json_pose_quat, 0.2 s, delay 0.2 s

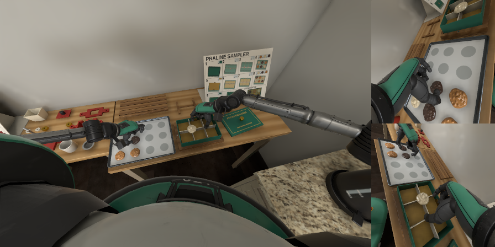R 423 -8 109, -12 9 -99, 45 89 2, 38, tips 15 11 125, 15 83 126, 6 44 74, -10 40 66, -21 39 59. L 331 297 49, 0 1 -100, -91 42 0, 35, tips 15 -13 111, 16 -81 112, 6 -44 74, -10 -40 66, -21 -39 59. Base. Head 8 56. Camera 73 10 611, 56 8 -83, 14 -99 0
{"right": {"position": [0.423, -0.008, 0.109], "rotation": [0.068, -0.228, -0.971, -0.028], "gripper": 0.038, "thumb": [0.015, 0.011, 0.125], "index": [0.015, 0.083, 0.126], "middle": [0.006, 0.044, 0.074], "ring": [-0.010, 0.040, 0.066], "little": [-0.021, 0.039, 0.059]}, "left": {"position": [0.331, 0.297, 0.049], "rotation": [0.001, -0.539, 0.842, 0.003], "gripper": 0.035, "thumb": [0.015, -0.013, 0.111], "index": [0.016, -0.081, 0.112], "middle": [0.006, -0.044, 0.074], "ring": [-0.010, -0.040, 0.066], "little": [-0.021, -0.039, 0.059]}, "base": [0.000, 0.000, 0.000], "head": [0.139, 0.971]}

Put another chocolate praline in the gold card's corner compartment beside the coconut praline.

{"right": {"middle": [0.006, 0.043, 0.074]}, "left": {"position": [0.327, 0.313, 0.036], "rotation": [0.000, -0.542, 0.840, 0.002]}}
